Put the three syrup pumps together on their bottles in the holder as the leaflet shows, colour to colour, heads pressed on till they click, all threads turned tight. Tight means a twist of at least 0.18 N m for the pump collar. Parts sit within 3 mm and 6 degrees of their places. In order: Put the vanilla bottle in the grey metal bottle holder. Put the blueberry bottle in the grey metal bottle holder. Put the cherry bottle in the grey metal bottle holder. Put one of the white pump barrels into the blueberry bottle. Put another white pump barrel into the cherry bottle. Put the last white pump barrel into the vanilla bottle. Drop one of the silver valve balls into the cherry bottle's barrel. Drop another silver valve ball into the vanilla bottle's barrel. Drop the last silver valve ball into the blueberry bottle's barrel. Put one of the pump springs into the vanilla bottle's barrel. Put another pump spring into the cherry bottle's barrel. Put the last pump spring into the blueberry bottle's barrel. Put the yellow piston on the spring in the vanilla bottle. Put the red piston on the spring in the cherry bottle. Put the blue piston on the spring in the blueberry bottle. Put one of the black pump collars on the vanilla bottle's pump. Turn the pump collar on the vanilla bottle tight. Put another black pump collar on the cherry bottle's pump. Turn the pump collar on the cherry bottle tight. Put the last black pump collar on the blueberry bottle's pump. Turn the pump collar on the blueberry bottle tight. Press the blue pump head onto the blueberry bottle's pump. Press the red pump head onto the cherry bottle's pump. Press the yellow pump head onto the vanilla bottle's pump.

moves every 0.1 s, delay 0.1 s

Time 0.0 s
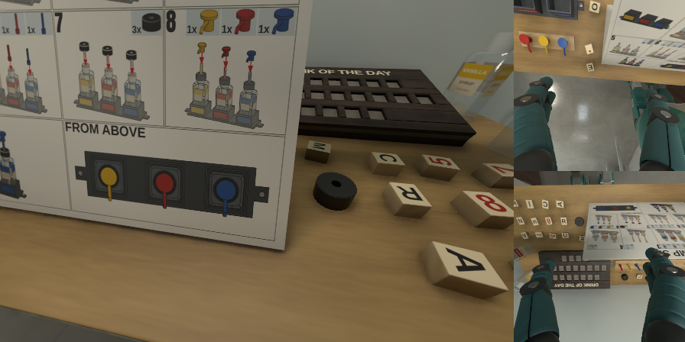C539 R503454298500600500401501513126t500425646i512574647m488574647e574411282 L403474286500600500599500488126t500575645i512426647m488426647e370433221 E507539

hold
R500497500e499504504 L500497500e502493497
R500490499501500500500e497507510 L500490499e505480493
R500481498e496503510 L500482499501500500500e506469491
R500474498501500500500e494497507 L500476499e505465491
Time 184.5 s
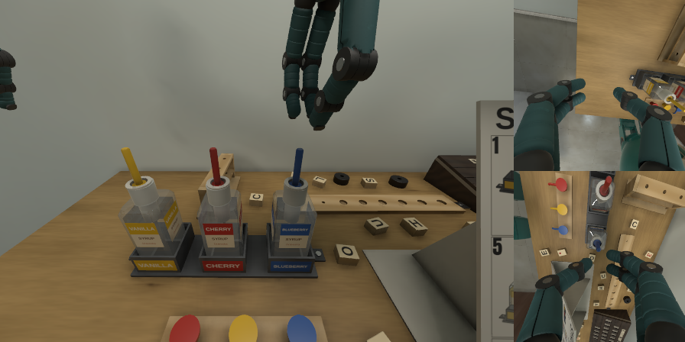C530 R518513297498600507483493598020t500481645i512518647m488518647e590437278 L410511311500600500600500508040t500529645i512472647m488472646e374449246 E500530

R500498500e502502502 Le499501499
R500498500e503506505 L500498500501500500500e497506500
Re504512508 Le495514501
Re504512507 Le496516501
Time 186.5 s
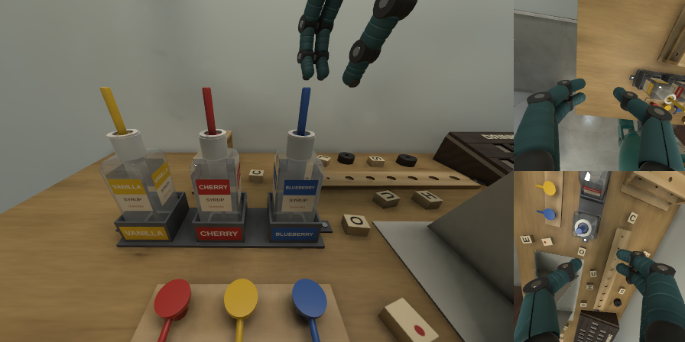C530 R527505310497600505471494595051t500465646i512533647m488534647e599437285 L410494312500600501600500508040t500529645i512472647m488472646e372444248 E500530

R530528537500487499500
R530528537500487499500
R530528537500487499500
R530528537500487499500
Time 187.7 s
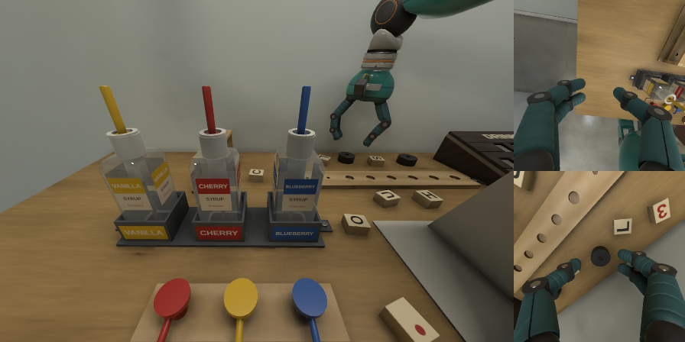C530 R567542356497600501423497564053t500464646i512534647m488535647e601464290 L410494312500600501600500508040t500529645i512472647m488472646e372444248 E500530

R503514504
R501505501
hold
R500500500500500500500
hold
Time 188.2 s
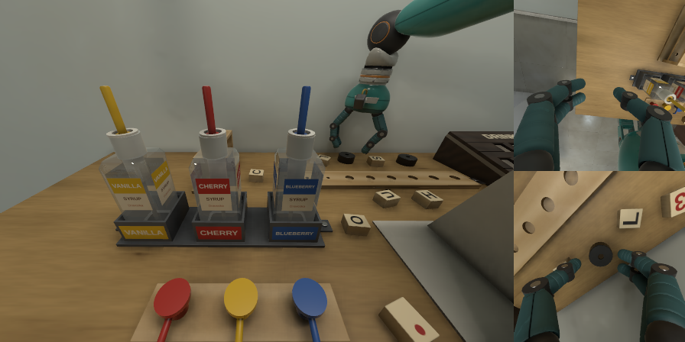C530 R568547358498600502421497561053t500464646i512534647m488535647e599469291 L410494312500600501600500508040t500529645i512472647m488472646e372444248 E500530

hold
R499508501
R499515502
R500518501
R500515501
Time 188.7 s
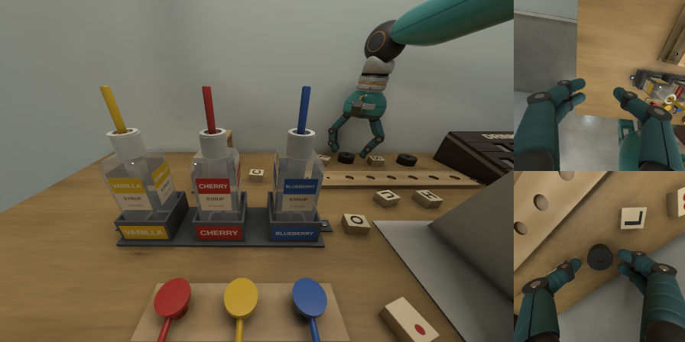C530 R568551358498600502421497561053t500464646i512534647m488535647e598471292 L410494312500600501600500508040t500529645i512472647m488472646e372444248 E500530

R500510500
hold
R500501500
hold
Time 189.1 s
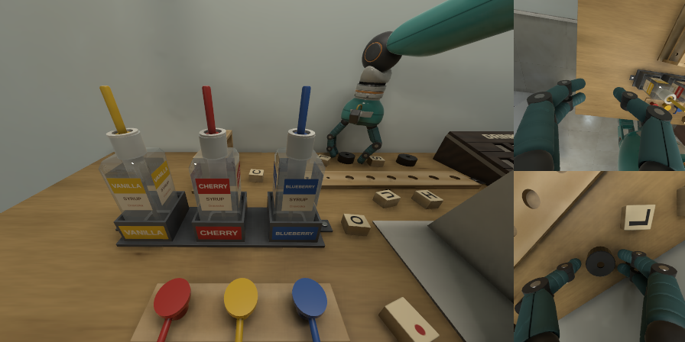C530 R568555358498600502421497561053t500464646i512534647m488535647e597473292 L410494312500600501600500508040t500529645i512472647m488472646e372444249 E500530

R500500500
Re500496500
hold
hold
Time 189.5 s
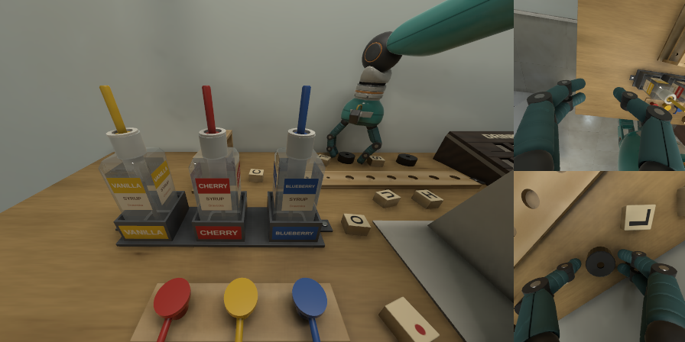C530 R568555358498600502421497561053t500464646i512534647m488535647e597473292 L410494312500600501600500508040t500529645i512472647m488472646e372444249 E500530

Rt500504500i500496500m500496500
Rt500505500i500495500m500495500
Rt500505500i500495500m500495500
Rt500505500i500495500m500495500
Rt500505500i500495500m500495500
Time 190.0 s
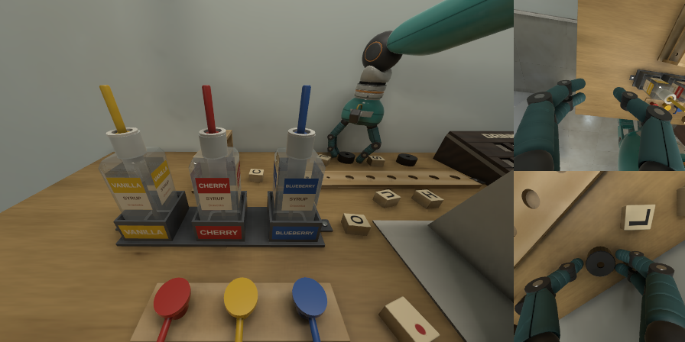C530 R568555358498600502421497561045t500468646i512530647m488531647e597472292 L410494312500600501600500508040t500529645i512472647m488472646e372444249 E500530

Rt500505500i500495500m500495500
Rt500505500i500495500m500494500
Rt500501500i500499500m500498500
Rt500508497i500494498m500494498
Rt500517494i500488496m500488496
